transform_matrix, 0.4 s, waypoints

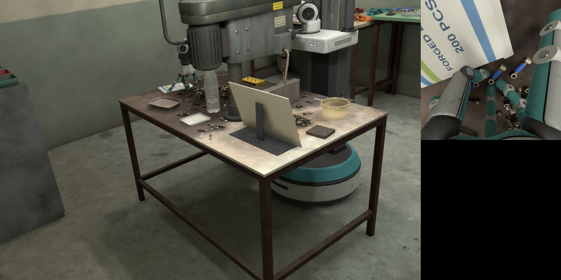R 587 -471 15, 0 0 -100, -3 100 0, 20, tips 0 -18 147, 113 -37 129, 10 15 147, -10 15 147, -111 -36 131. Base. Camera 1808 1488 728, -51 -75 -42, -80 60 -9
matrix: -1.000 -0.030 0.004 0.587 -0.030 1.000 0.001 -0.471 -0.004 0.001 -1.000 0.015; gripper: 0.020; thumb: 0.000 -0.018 0.147; index: 0.113 -0.037 0.129; middle: 0.010 0.015 0.147; ring: -0.010 0.015 0.147; little: -0.111 -0.036 0.131
base: 0.000 0.000 0.000

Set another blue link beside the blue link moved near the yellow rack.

matrix: -0.999 -0.039 0.003 0.587 -0.039 0.999 0.002 -0.470 -0.003 0.002 -1.000 0.013; gripper: 0.013; thumb: 0.000 -0.013 0.147; middle: 0.007 0.011 0.147; ring: -0.007 0.011 0.147; little: -0.113 -0.037 0.129
